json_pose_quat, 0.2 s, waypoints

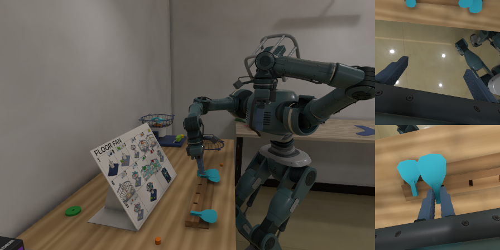R 496 86 90, -17 10 -98, 56 83 -1, 12. L 379 291 330, 0 -1 -100, -71 -71 0, 110. Base. Camera 945 876 507, -42 -88 -23, -90 44 0
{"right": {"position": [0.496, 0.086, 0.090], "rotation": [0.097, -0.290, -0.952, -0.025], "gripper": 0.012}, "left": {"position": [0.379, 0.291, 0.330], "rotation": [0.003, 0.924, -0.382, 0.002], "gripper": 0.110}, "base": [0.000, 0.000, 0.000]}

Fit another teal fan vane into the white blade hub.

{"right": {"position": [0.494, 0.042, 0.128], "rotation": [0.103, -0.215, -0.971, -0.016], "gripper": 0.000}, "left": {"position": [0.380, 0.291, 0.330]}}
